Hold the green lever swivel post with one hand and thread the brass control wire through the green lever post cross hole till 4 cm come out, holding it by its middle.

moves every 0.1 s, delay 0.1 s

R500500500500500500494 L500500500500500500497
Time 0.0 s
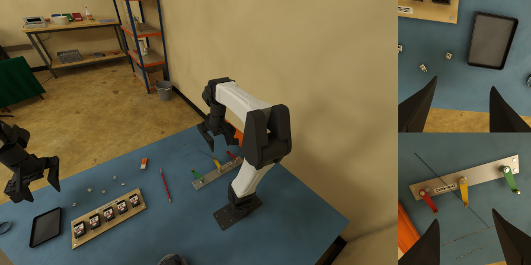C542 R526629364500600500413500451075 L371639317500600501413500451075

R498502504500505500500 L508500503501503499500
R494506509500512500488 L520500507504508499495
R490510517499521500500 L534500511506513498500
R487514523499528501489 L546500515508518497496
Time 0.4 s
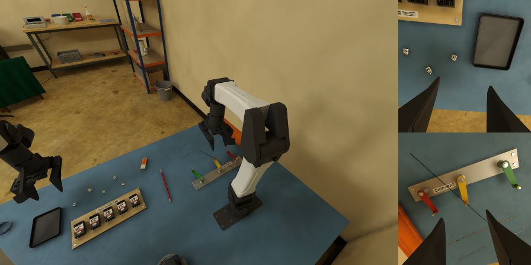C542 R525631366500600499408500460059 L376639319501600503410503456067

R485515527499533501500 L554500517510520496500
R483515529499534501490 L557499517510521496495
R483515529499534500500 L558499517510522496500
R483515528499534500490 L559499518510523496496
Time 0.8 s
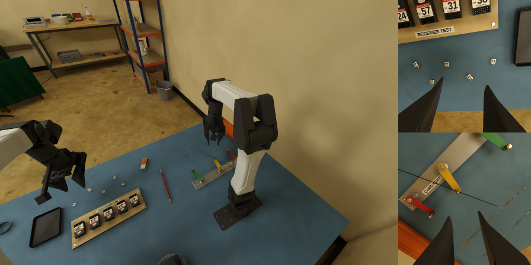C542 R519636376499600498400499501038 L396639325508599514402511482058

R482515527499534500500 L559500518510523495500
R482515528498535501495 L560499518510522495495
R483517528498532501500 L559500518510522495500
R485520526499528500500 L558500517510522495495
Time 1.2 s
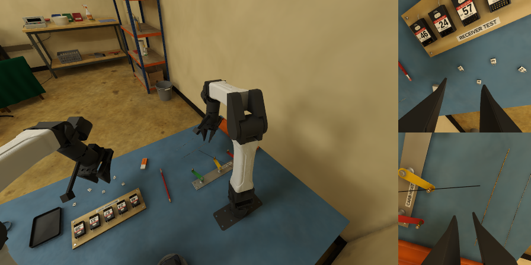C542 R513642387497600497410499544023 L418639332520595523402517512049

R485525524499523500500 L558500517510523495500
R486530522499520500500 L558500516510523495496
R488530519499515500500 L557500516510523495500
R491526516499512500500 L558500516510523495495
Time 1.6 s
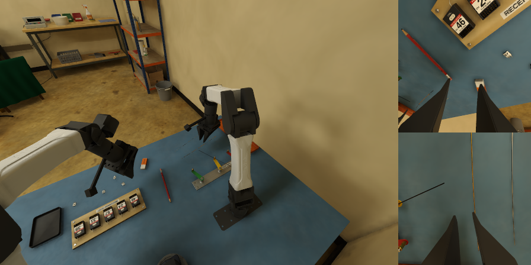C542 R507652395497600497427500569023 L440639339534590528412520543040

R494518510499508500500 L558500516511523494500
R496509505 L558499515511523494496
L559498515510523494500
L559498516510523494496
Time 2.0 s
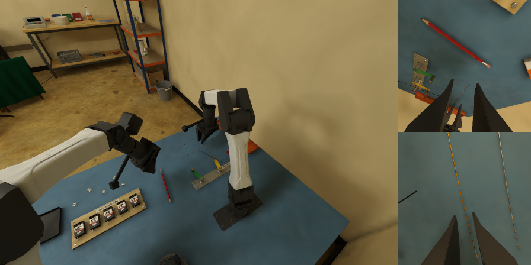C542 R505658399497600496434501575023 L462639345548583528430517569031

L558499516510523494500
L557501515510523493500
L552504513511524492500
L545509510511526492500
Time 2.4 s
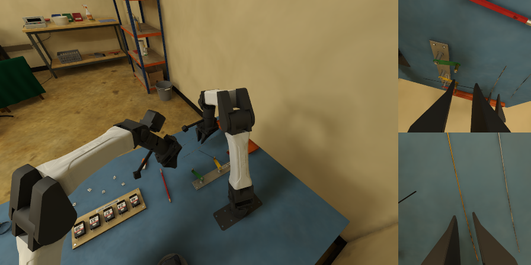C542 R505658399497600496434501575023 L484638352563575522455511589027

L536512508511525492500
L527513506509522493500
L518510504507515495500
hold
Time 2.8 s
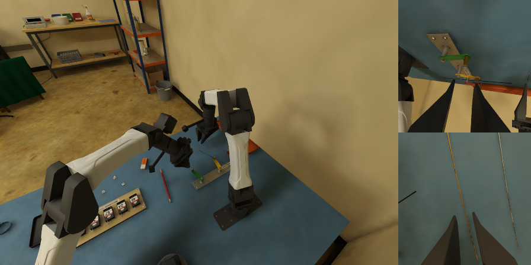C542 R505658399497600496434501575023 L497643355575566510485502599027

hold
L501500500500501499500
hold
R499501500500500501496 L502500500500501500496
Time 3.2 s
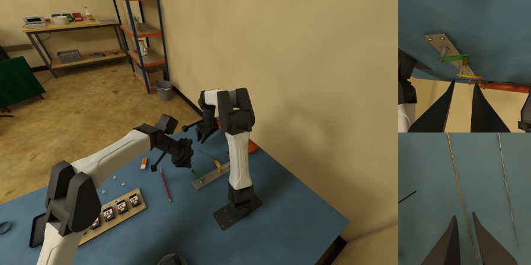C542 R505658399497600496434501575023 L498643355576564509488500599027

R499504500501500500500 L503503500501501499500
R499510498501499499496 L505507499501502497497
R500514498502499499500 L506511497501502496500
R500516498 L506512497501502496500
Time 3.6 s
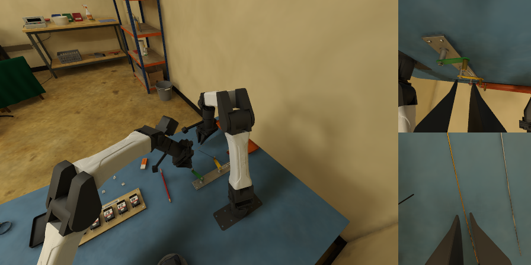C542 R505660398497600497433500574016 L499645355578563508490500599020

R500515498502500499500 L504511498
R500512499 L502509499
R501509500 L502505500
R501507501500500500500
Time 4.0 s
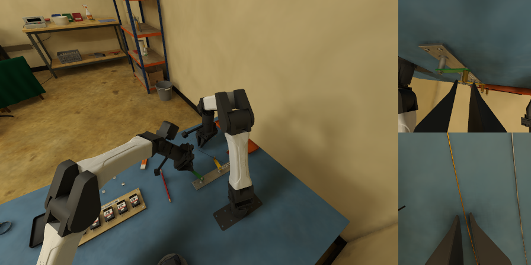C542 R505665398498600499433500574016 L500649354579561508491499600020

R500505501
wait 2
R500505501500500500485 L502502498499500499495
L503503498499500499486
L503503499
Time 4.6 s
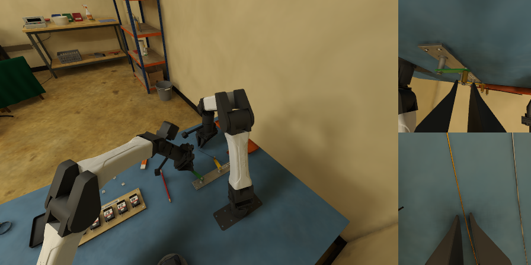C542 R505666398498600498433500574014 L500650354579560508491499600015

hold
hold
L501502498499501500497
hold
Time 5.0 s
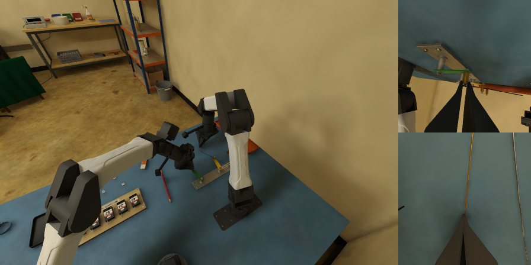C542 R505666398498600498433500574000 L501650354580560508491499600007

hold
hold
R500502502 L501501497499494500500
R500499502 L501501497499487500500
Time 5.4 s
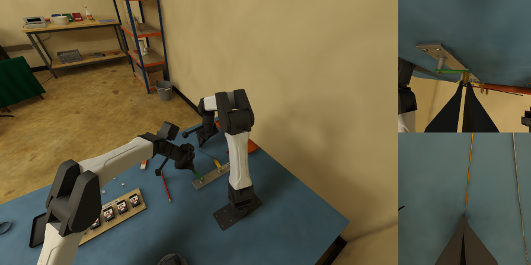C542 R505666398498600498433500574000 L501650355580560508490499600007

R500497502 L500502497498482500500
R500496502 L500503497498481501500
R500495501 L499504496498480501500
R500495500 L499504496497480501500
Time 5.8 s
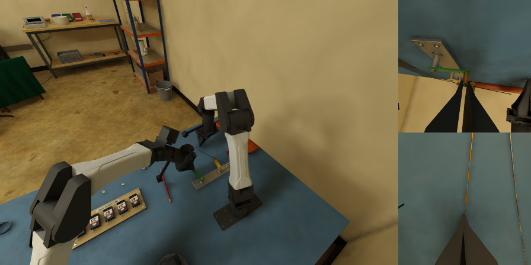C542 R505665398498600499433499574000 L501649355577559524470500596007

R500495499 L498505496497480501500
R500496500 L498505496497481501500
R500497500 L497505496497487501500
hold
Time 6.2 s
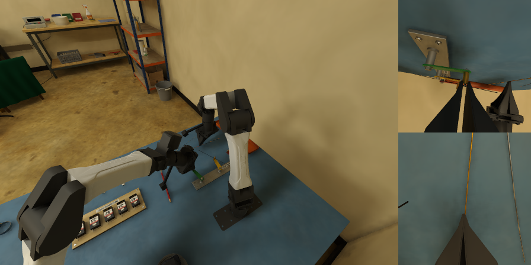C542 R505663398498600499433499574000 L501649355568559545444501583007

hold
hold
R498493499501495500500
R495488498502490501500
R492487497503483502500
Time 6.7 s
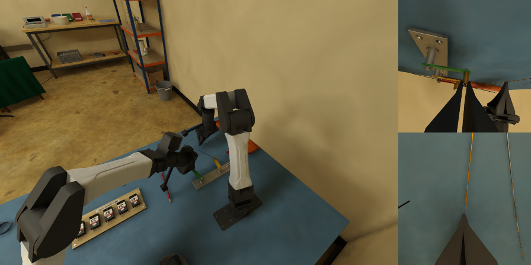C542 R505662398497600499431499573000 L501649355567559546442501582007

R489490496503477503500
R487493495503474504500
R486494495503473505500
R485495494503472505500
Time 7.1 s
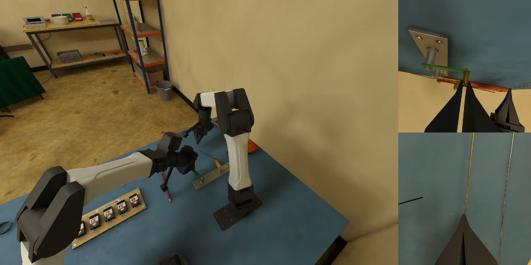C542 R501658397494600502415494552000 L501649355567559546442501582007

R485496494503472505500
R485497494503472505500
R485497494502472505500
R485497494502472505500
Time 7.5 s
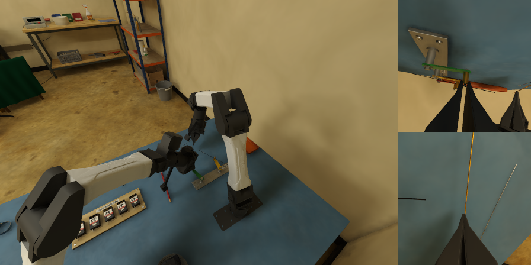C542 R496657395488599502403487522000 L501649355567559546442501582007

R485498493501472505500
R484499493501472506500
R484500493500472506500
R483500492499472506500
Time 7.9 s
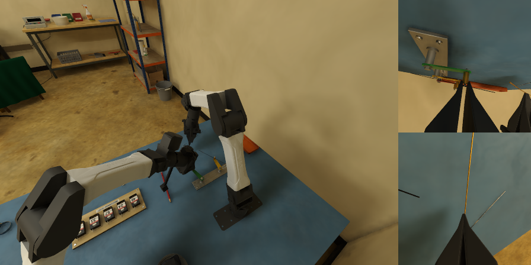C542 R490656392480598497404480481000 L501649355567559546442501582007

R483500491499472505500
R484499491499472505500
R485500492499473505500
R486500493499476505500
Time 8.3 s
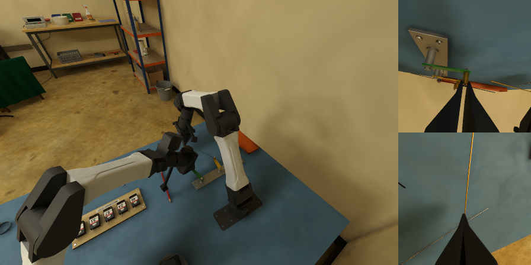C542 R484656389476596488419473449000 L501649355567559546442501582007

R488500495499481504500
R493500497499488502500
R497500498
hold
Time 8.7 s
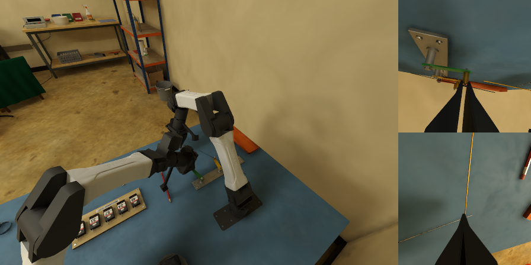C542 R479656387475595481436469430000 L501649355567559546442501582007

hold
R501501495499498500500
R503502490499497500500
R504502489499497500500
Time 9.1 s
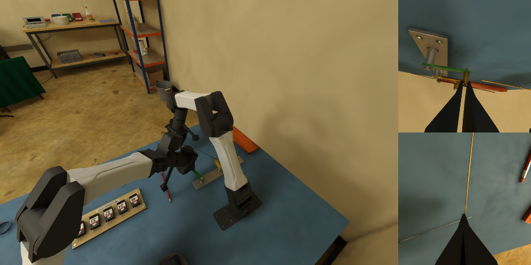C542 R479656386475595480437469429000 L501649355567559546442501582007

R503501490499497500500
hold
R500500497
hold
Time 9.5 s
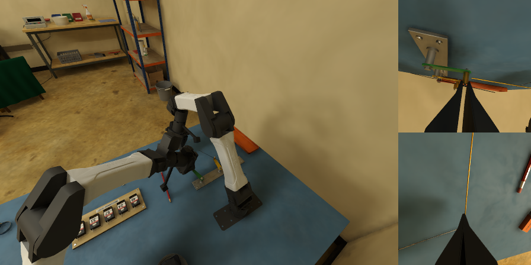C542 R481656383477595478439468427000 L501649355567559546442501582007

hold
R500499499499500500500
R500499498
hold
hold
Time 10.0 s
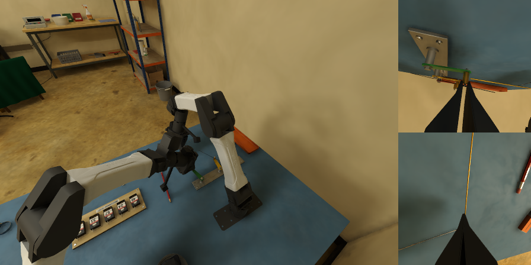C542 R481656382477595478439468428000 L501649355567559546442501582007

R500500498
R500500497
R501500496
R501500497
hold
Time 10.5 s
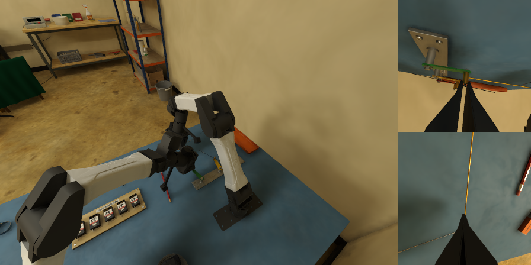C542 R481656381477595477439468427000 L501649355567559546442501582007

hold
R499499499
R499499499500500500500
hold
hold
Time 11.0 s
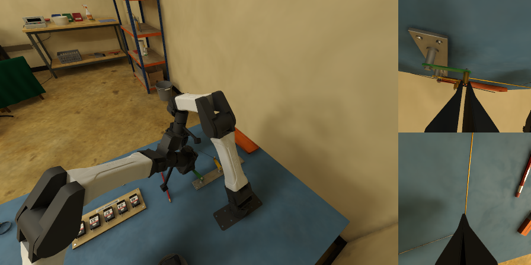C542 R481656381477595477439468428000 L501649355567559546442501582007

R500500499
R502500496
R505500493
R507499490
R508500487
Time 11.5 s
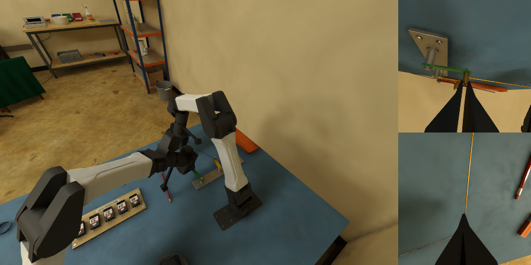C542 R482657380477595477439468427000 L501649355567559546442501582007

R509500485499500500500
R509501485498500499500
R508502485498500499500
R507502488498500499500
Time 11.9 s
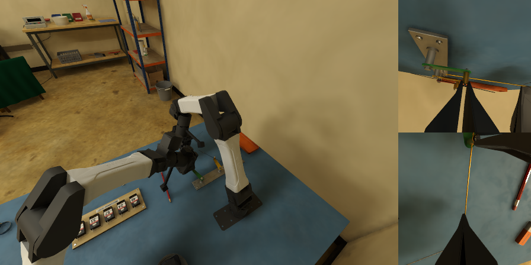C542 R486657374478594476439467428000 L501649355567559546442501582007

R505502490498500499500
L498505496
R501501498
hold
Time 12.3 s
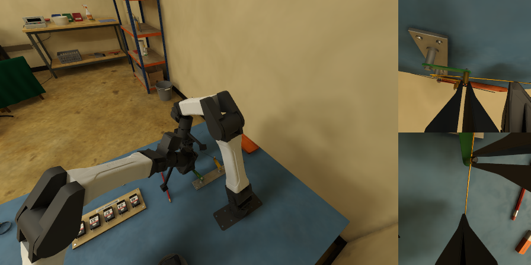C542 R488657371479594474438467429000 L501649355567559546442501582007

hold
R499499499500500500510
hold
hold
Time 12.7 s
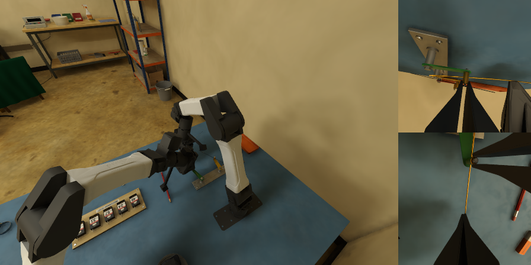C542 R488658370480594474438467429010 L501649355567559546442501582007

hold
R500499500500500501503
R501494501 L498504497
R501489503500500500507 L499502498498499501511
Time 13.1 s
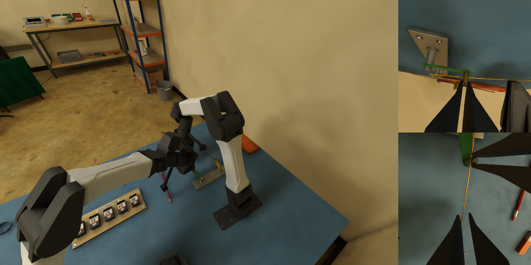C542 R488657371479594474438467429013 L501649355567559546442501582007

R501482506
R501476508502500500513
R502469511504500499500
R503464513505500498507 L499502498499500501503
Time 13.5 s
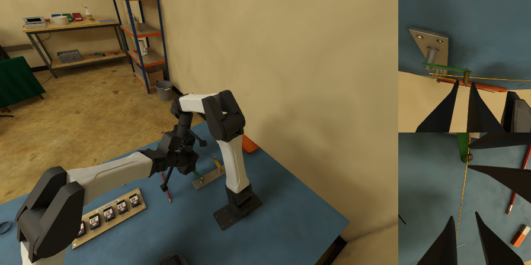C542 R488651372479594475438467429033 L501649355566559546442502581018

R502466512505500498500 L499497498
R502472510504499499500 L497490497499500501506
R501483506 L492482492
R501492503501500500500 L488476487500500500508
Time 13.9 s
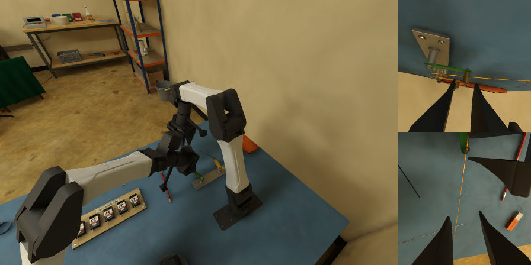C542 R489639377481596480438473427040 L501648354566560545442502581027

L482472483500500500500
L478471481500500500505
L478474481
L483479484
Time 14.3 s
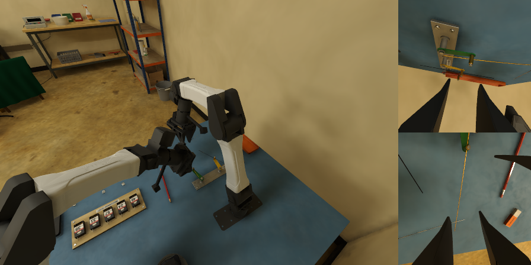C542 R489637378481596481438473426040 L495638349566560546442502581040

L490487490
hold
hold
hold
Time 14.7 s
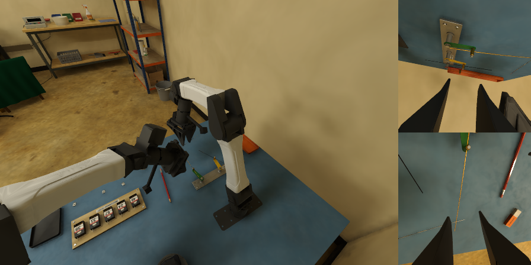C542 R489637378481596481438473426040 L490632345566560546442502581040

L499500499
hold
hold
hold
hold
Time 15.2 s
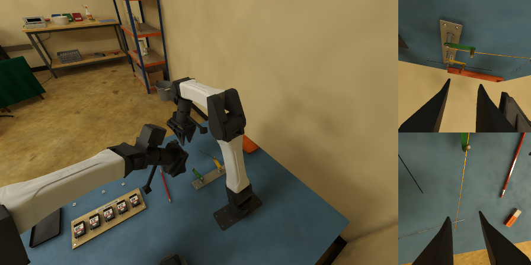C542 R489637378481596481438473426040 L490632344565560546441502581040

hold
hold
hold
hold
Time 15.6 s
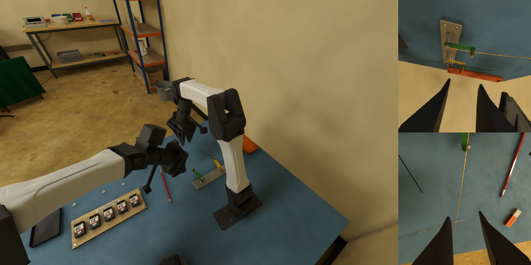C542 R489637378481596481438473426040 L490632344565560546441502581040

done
